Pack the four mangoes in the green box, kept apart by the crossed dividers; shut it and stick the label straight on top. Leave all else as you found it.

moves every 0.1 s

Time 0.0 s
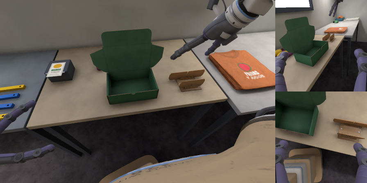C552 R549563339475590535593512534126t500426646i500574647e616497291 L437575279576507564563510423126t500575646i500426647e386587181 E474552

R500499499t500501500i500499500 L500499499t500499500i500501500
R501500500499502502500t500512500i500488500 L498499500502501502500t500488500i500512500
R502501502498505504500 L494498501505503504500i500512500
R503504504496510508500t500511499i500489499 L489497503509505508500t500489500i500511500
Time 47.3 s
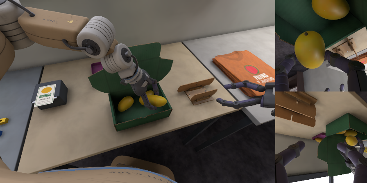C553 R580588313440562551435500424064t500460646i500540647e638518229 L520603319556583504526478594041t500512644i500455650e427530318 E513552

L497527506499500500500
L497528504
L498528501
L498527499
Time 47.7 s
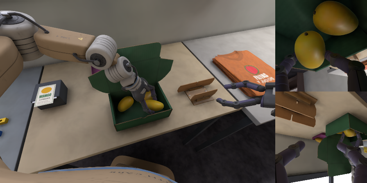C553 R580588313440562551435500424064t500460646i500540647e638518229 L519616321556583503526479594041t500512644i500455650e428539318 E513552

L499524499
L498519499
L499513499
L499506499
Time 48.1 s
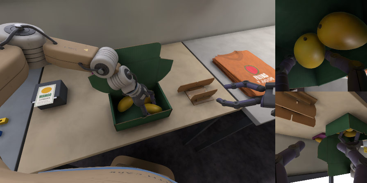C553 R580588313440562551435500424064t500460646i500540647e638518229 L519623321556583504526478594041t500512643i500455649e428545318 E513552

hold
hold
Lt500498499i500504500
Lt500505499i500500501
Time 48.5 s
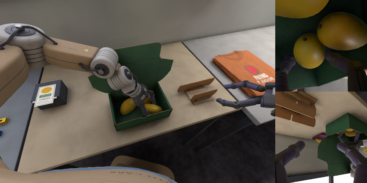C553 R580588313440562551435500424064t500460646i500540647e638518229 L519623321556583504526478594042t500512643i500454649e428545318 E513552

Lt500503499i500501500
Lt500504499i500501500
L499499499t500505500i500503499
Lt500503501i500503499
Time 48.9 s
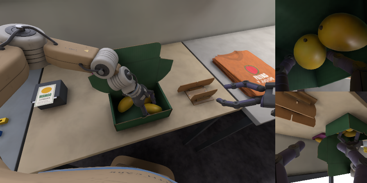C553 R580588313440562551435500424064t500460646i500540647e638518229 L519624320556583504526479594047t500518642i500455649e428545318 E513552

Li500503499
hold
Li500502501
Li500500501
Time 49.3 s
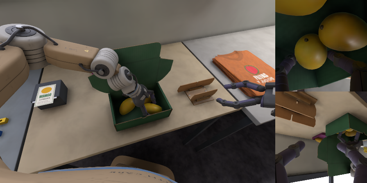C553 R580588313440562551435500424064t500460646i500540647e638518229 L519624320556583504526479594047t500519643i500456649e428546318 E513552

Li500501502
Li500500501
Li500500501
L499498500
L498492500i500500499e501491501
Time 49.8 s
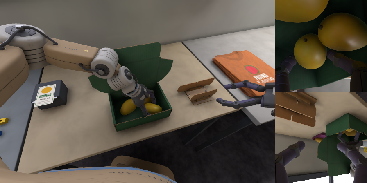C553 R580588313440562551435500424064t500460646i500540647e638518229 L519624321556583504526479594048t500519643i500454651e428545318 E513552

L497484500e499486501
L496476499i500500498
L496470499i500501498
L497466497i500501499
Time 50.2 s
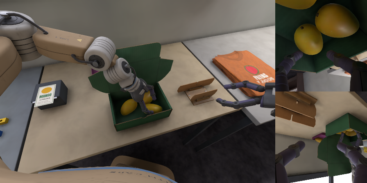C553 R580589313440562551435500424064t500460646i500540647e638518229 L518613321556583504526478594047t500519643i500455648e427539318 E513552

L498465496t500502501i500499499
L499472495t500503502i500498499
L499479496t500504502i500498499
L499488497i500498499
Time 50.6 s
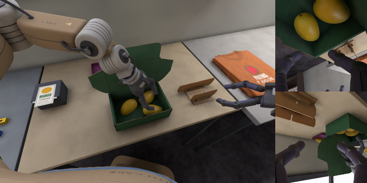C553 R580589313440562551435500424064t500460646i500540647e638518229 L518603319556583504526478594051t500522645i500454648e426531318 E513552

hold
hold
hold
hold
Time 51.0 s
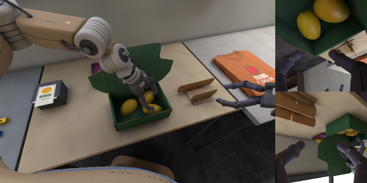C553 R580589313440562551435500424064t500460646i500540647e638518229 L518603319556583504526479594054t500523645i500453647e426531318 E513552

B500502494
B499506480
B499511465
B499512460
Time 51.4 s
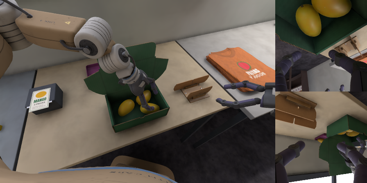C553 R580589313440562551435500424064t500460646i500540647e639518231 L518603319556583504526479594054t500523645i500453647e424531317 E513552

B499510466
B499505484
hold
hold
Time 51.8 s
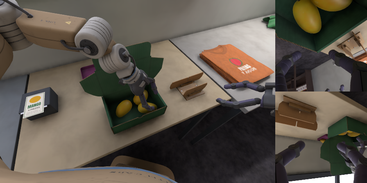C553 R580589313440562551435500424064t500460646i500540647e638518229 L518603319556583504526479594054t500523645i500453647e426531318 E513552

hold
hold
hold
L490499495498499500500
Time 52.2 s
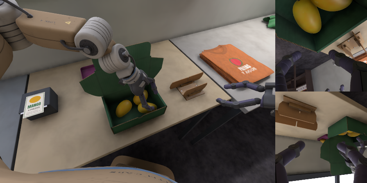C553 R580589313440562551435500424064t500460646i500540647e638518229 L518603319556583503526479594054t500523645i500453647e426531318 E513552

L480499491496497501500
L468498485494494502500
L459498481492493503500
L453498479491492504500
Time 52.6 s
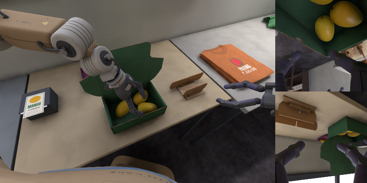C553 R580589313440562551435500424064t500460646i500540647e638518229 L503603312553585500518489598054t500523645i500453647e415530316 E513552

L449499478490491504500
L447499480489491504500
L447499482489492504500e454497478
L446499485489492504500
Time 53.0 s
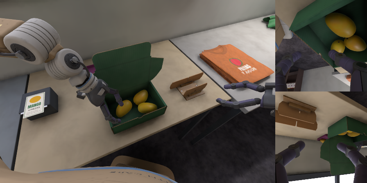C553 R580589313440562551435500424064t500460646i500540647e639518229 L481603304549587494505504600054t500523645i500452647e396530308 E513552

L446499488490491504500
L444499490489491504500
L444499494490491504500
L446498504492492503500
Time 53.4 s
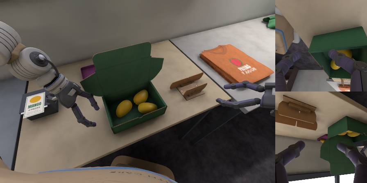C553 R580589313440562551435500424064t500460646i500540647e639518229 L458603301546588488491518598054t500523645i500452647e377532293 E513552

L449498515495491503500
L460499529499492502500
L470499542503493501500
L477498550507494500500
